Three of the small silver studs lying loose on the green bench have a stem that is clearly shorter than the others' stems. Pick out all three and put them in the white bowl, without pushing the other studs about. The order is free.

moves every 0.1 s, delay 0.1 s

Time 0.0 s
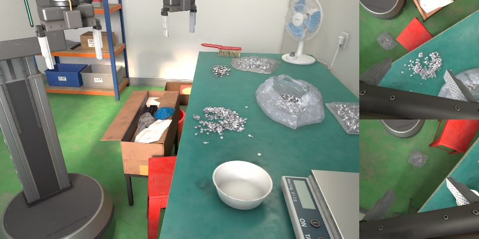C529 R434555417500600500578500563110e368470417 L496559515500600500578500563110e468472568

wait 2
L502500500499499500500
L505500501497498500500
L509501502495497500500
L512503504493495500500e499512516
L516504504491494501500e499515519
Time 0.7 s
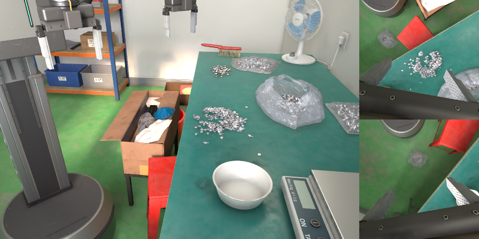C529 R434555417500600500578500563110e368470417 L497559515500600497577502564110e468474571

L519505504489493501500e500520522
L522507504487493501500e501526525
L525511505486492500500e501531526
L527514504485491501500
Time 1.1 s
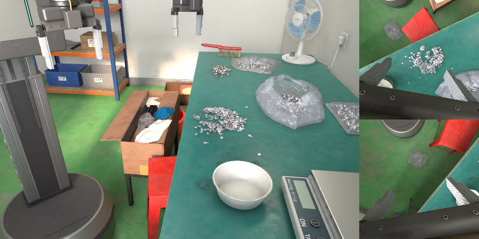C529 R434555417500600500578500563110e368470417 L504561517500599483571512570110e468481579

L529518502484491501500
L530522498484492501500
L531526494484493501500e508549515
L531529489484493501500e510552509
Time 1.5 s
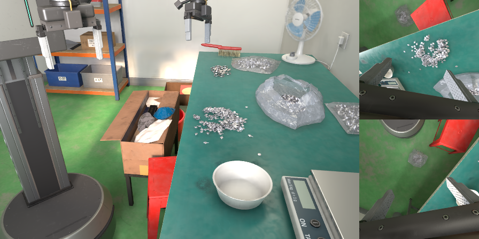C529 R434555417500600500578500563110e368470417 L515568518501593463562528573110e469496587

L530532482484494501500e513554500
L530535475485495501500e515552493
L529535467486497500500e518549484
L528534458488499499500e519547476
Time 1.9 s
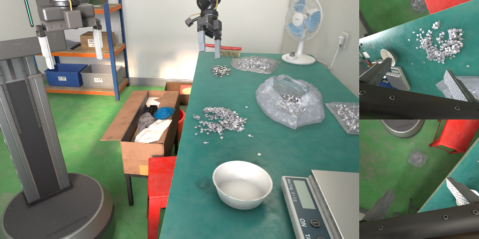C529 R434555417500600500578500563110e368470417 L528581511503582442556546569110e476521586

L526530451490500498500e520540468
L525526444491501497500e523534460
L524519439493503495500e521526454
L523512436494504493500e520518451
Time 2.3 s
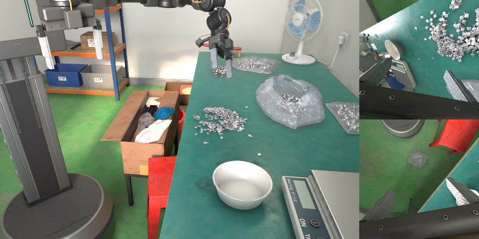C529 R434555417500600500578500563110e368470417 L537592495504574433557554562110e482532576

L522504434496505491500e519511447
L521497435498505489500e517502447
L519495438501505488500e515494446
L518495443503506487500e511490446
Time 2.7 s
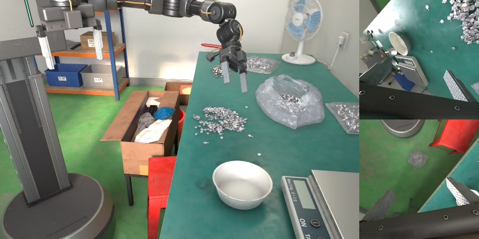C529 R434555417500600500578500563110e368470417 L546595470507569428566551555110e490537556

L518494449505506485500e509487448
L518489456506506484500e506483453
L519483462507505484500e503478456
L520477466507504484500e501476459
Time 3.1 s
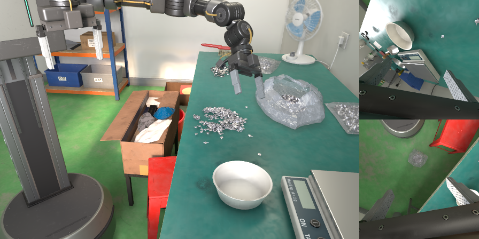C529 R434555417500600500578500563110e368470417 L553592450514571431578534552110e494532536

Re500500499 L519473471506503484500e499478465
L518473477506503485500e499480470
L514483487506502488500e498484479
L510498496507502491500e499491485
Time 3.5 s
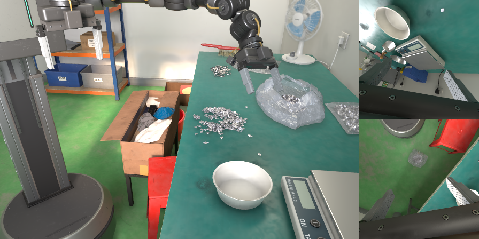C529 R434555417500600500578500563110e368470417 L561583438525573436586513549110e494524522

L507505501506501494500e499495491
L504504501504500496500
L502502501502500498500
L500501500501500499500
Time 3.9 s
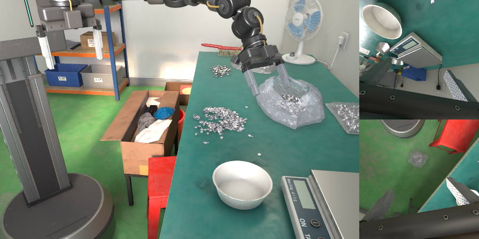C529 R434555417500600500578500563110e368470417 L564582437531575442588501548110e493521517

hold
hold
hold
R499501500
R499505500e499505500 L500505500e500506501
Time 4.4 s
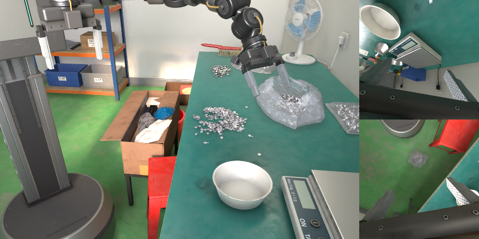C529 R434555417500600500578500563110e368470417 L564583437532575442588500548110e493521517

R499513500e500513501 L499512500e500513501
R500521500e500521501 L499522500e500522501
R501528500e501525499 L500528500e500526500
R500528500e501525498 L501529500e500527500
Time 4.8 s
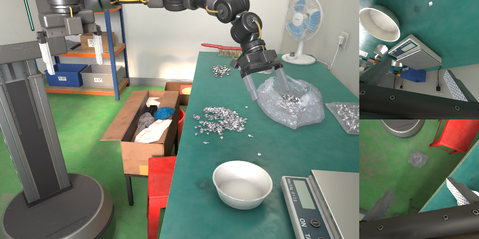C529 R434560417500600500578500563110e368474417 L564587437532575442588500548110e493525517

R500527500e501525498 L500526500e500525500
R499522500e500523500 L500522500e500522500
R499522500e500523501 L499521501e500523500
R499522500e499523501 L500522500e500523500
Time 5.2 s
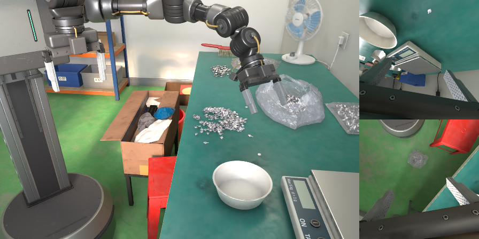C529 R434570417500600500578500563110e369484416 L564598437532575442588500548110e493535517

R500523500e500524500 L500523500e500524500
R500520500e499522501 L500521500e500522500
R500513499e499517502 L499513500e500516501
hold
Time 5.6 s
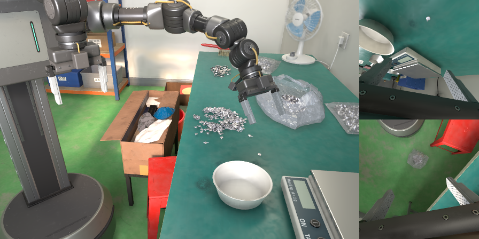C529 R434579417500600500578500563110e368493416 L564607437532575442588500548110e493544517

hold
R499500501
hold
hold
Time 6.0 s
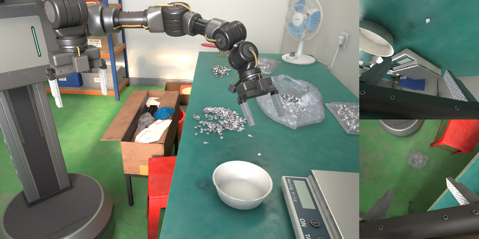C529 R434580417500600500578500563110e368495417 L564607438532575442588500548110e493546517

L500511500500500500460
L500522500500500500460
L500535500500500500460
L500540499500500500460
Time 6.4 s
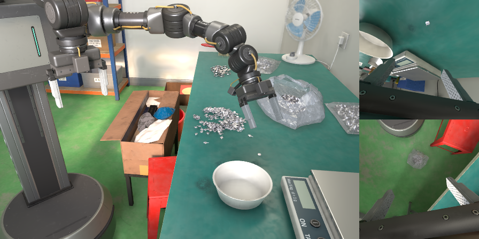C529 R434580417500600500578500563110e368495417 L564611438532575442588500548090e493548517

L500543499500500500460
L500541499500500500460
L500534500500500500471
L499526500
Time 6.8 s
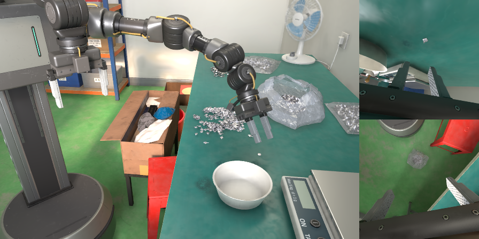C529 R434580417500600500578500563110e368495417 L564629437531576442588500548025e492560513

L499515500
hold
hold
hold
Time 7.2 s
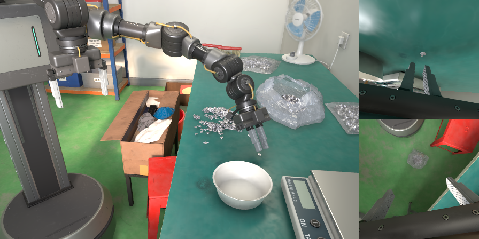C529 R434580417500600500578500563110e368495417 L564634437531575442588500548018e492563512

hold
L500508500
L500515501
L500518501
L500513500
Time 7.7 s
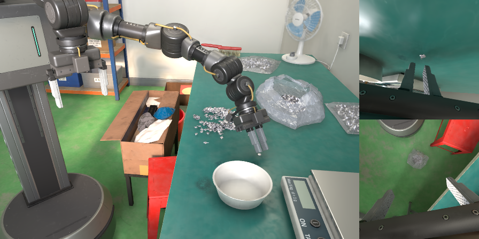C529 R434580417500600500578500563110e368495417 L564637438531576442588500548018e491564511

L500507500
hold
hold
L500502500500500500500
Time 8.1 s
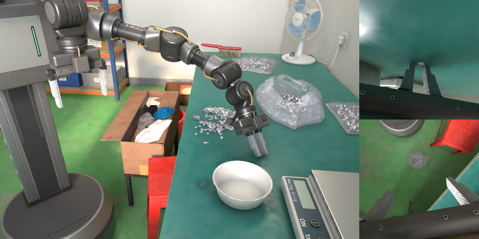C529 R434580417500600500578500563110e368495417 L564640437532575442588500548018e491567509

hold
hold
L500502500500500500497
L500502500500500500496
hold
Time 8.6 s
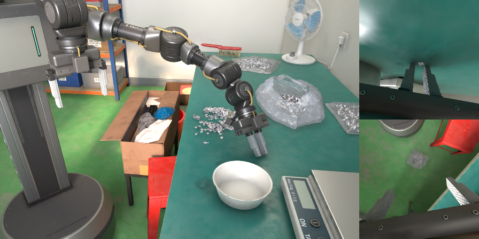C529 R434580417500600500578500563110e368495417 L564640437532575442588500548018e491567510

hold
L500502500501500500497
hold
L500502500500500500497
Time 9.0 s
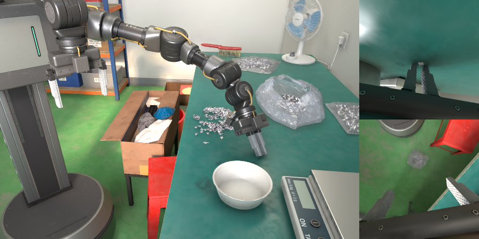C529 R434580417500600500578500563110e368495417 L564640437532575442588500548011e491567510

hold
L501502500500500500497
hold
hold
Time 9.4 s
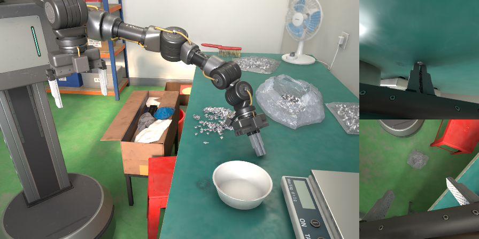C529 R434580417500600500578500563110e368495417 L564640437532575442588500548003e491567510

hold
L500497500
L500489500
L501482500
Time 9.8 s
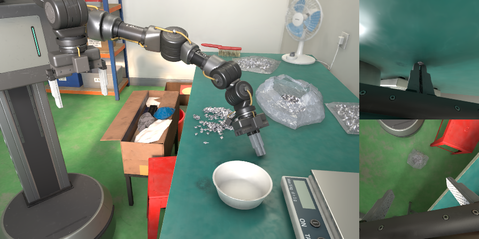C529 R434580417500600500578500563110e368495417 L564639437532575442588500548002e491567510

L500479500
L499484500
hold
hold
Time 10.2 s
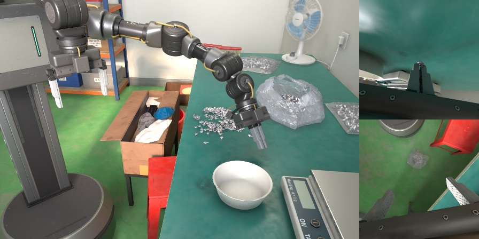C529 R434580417500600500578500563110e368495417 L564633438532575442588500548002e492562513

hold
hold
L496487496500499500500
L491475490500498500500e503479506
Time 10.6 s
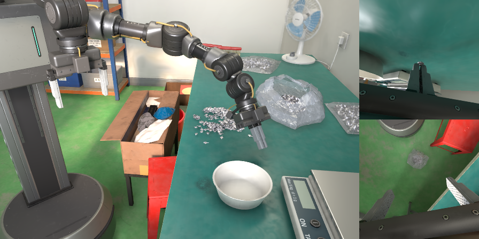C529 R434580417500600500578500563110e368495417 L564632437532575442588500548002e492562513

L484464481500496500500e503473506
L476466474500494500500
L469476465500492500500
L465488460500492500500
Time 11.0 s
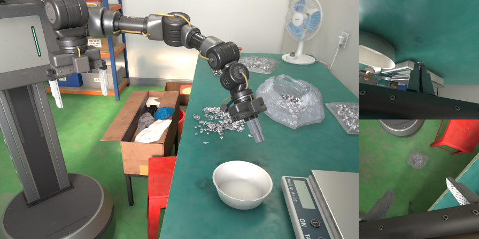C529 R434580417500600500578500563110e368495417 L558621430536575444585500553002e493554515

L462497456500492501500
Re500500500 L462499456500492500500e492497468
L462499456500491500500
L464501458500492500500
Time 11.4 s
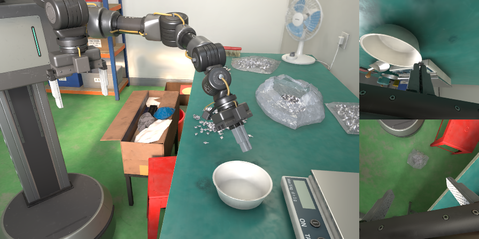C529 R434580417500600500578500563110e368495417 L544619413541575448578500562002e491553507

L472512463500493500500
L483525470500494500500
L495535479
L503538486500498500500
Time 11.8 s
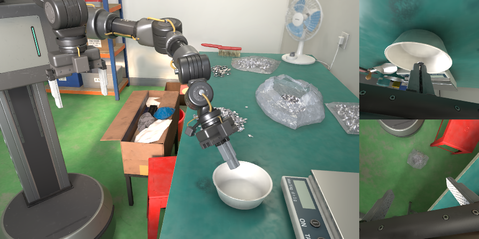C529 R434580417500600500578500563110e368495417 L534626399546575452572500570002e485558489

L506535492
L505528495500499500500
L503516498
L501507499
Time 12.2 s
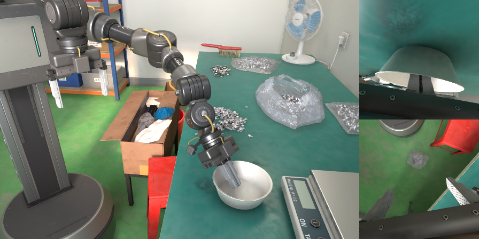C529 R434580417500600500578500563110e368495417 L536637396546575453571500571002e481564484

hold
hold
L500499500
hold
hold
L500499500
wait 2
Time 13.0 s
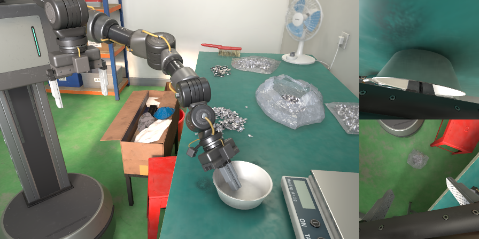C529 R434580417500600500578500563110e368495417 L536638396547575453571500571002e480566483

hold
L500500500500500500515
hold
hold
hold
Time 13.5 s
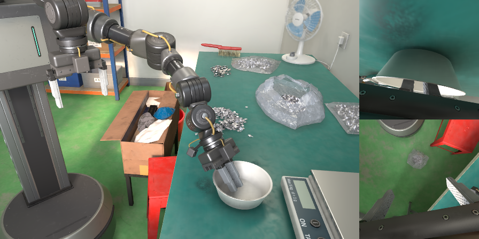C529 R434580417500600500578500563110e368495417 L537638396547575453571500571017e480566483

hold
L500499500
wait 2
L497487503501499501500e504488503
L495473506501497501500e508477508
L493456511501495502500
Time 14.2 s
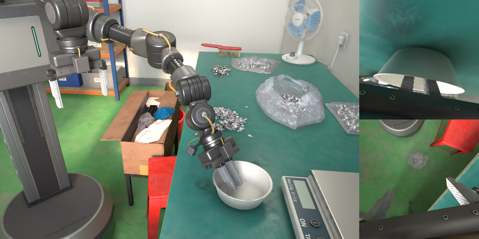C529 R434580417500600500578500563110e368495417 L536635397546576454570500571017e481565483

L493452519501494503495
L499460532502494504500
L508475546502493504500
L515489555502493504500e518487543
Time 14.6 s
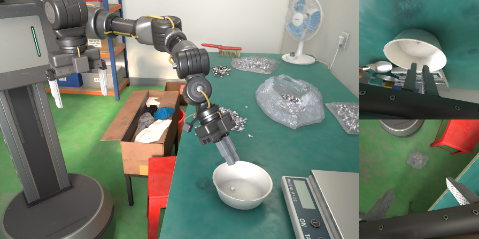C529 R434580417500600500578500563110e368495417 L534619406547578459565501576012e486553491

L519497558502493504500
L519501559502493504500
L519502559502493503500
L519501559502494503500
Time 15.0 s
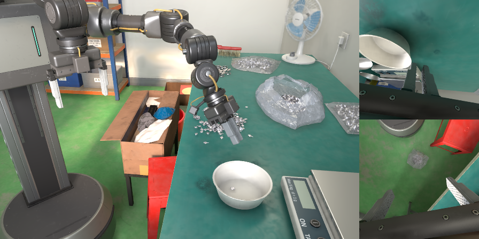C529 R434580417500600500578500563110e368495417 L542618430547581466556502583012e493550512

L519501559502494503500
L519501559502494504500e504496541
L519501558502493503500e501495539
L519501558502493503500
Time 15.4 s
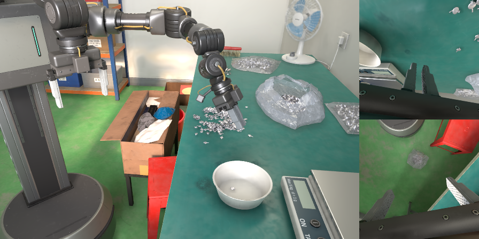C529 R434580417500600500578500563110e368495417 L549618453546584471549503587012e494549528

L519501558502493503500
L519501558502494504500
L519501558502494504500
L519501558502493503500
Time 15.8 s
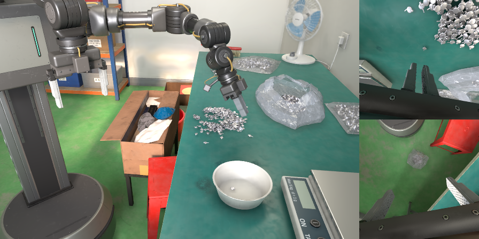C529 R434580417500600500578500563110e368495417 L555619472545586476542503591012e494549539

L519501558502493503500
L519501558502493503500
Re500500500 L519501558502494503500e495496524
L518501558502494503500
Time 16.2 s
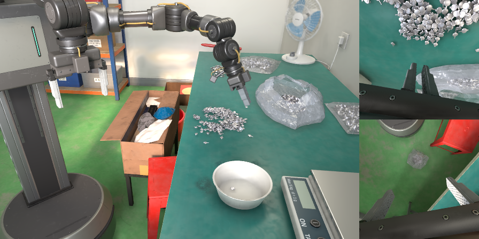C529 R434580417500600500578500563110e368495417 L562619494543589482534502594012e492549550

L518500558502494503500
L518501558502493503500
L517505555502493503500
L514519544502492503500
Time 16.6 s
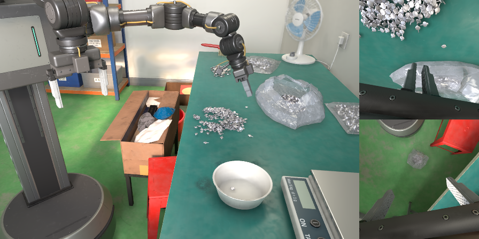C529 R434580417500600500578500563110e368495417 L569620517540591488526501596012e491548557

L509532530502493503500
L504538514502494503500
R500500499 L501532505501496502500
L500519501501497501500
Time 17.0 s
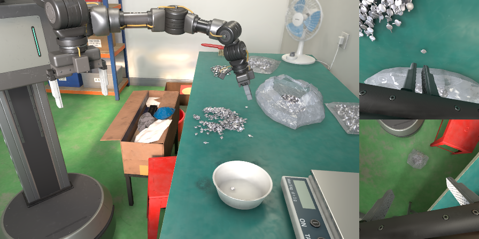C529 R434580417500600500578500563110e368495417 L572631527537593493518500598012e491552555

hold
hold
hold
hold
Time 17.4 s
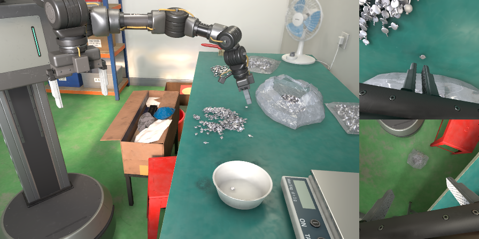C529 R434580417500600500578500563110e368495417 L572635527537593494516500599012e492555553

L499506499
L498513499
L498516499
L499512500
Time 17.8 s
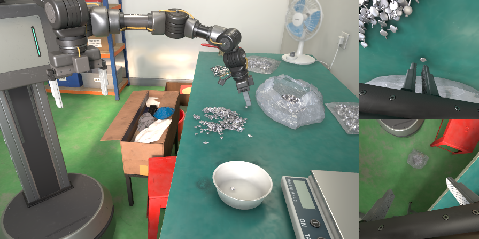C529 R434580417500600500578500563110e368495417 L572639527537593494516500599012e492556552

L500506500
hold
hold
hold
hold
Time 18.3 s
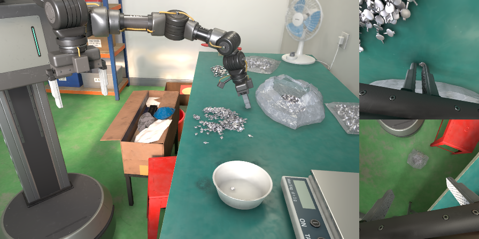C529 R434580417500600500578500563110e368495417 L572640527537593494516500599012e492557552

L500501500
hold
hold
L500501500500500500497
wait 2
L500502499500500500497
hold
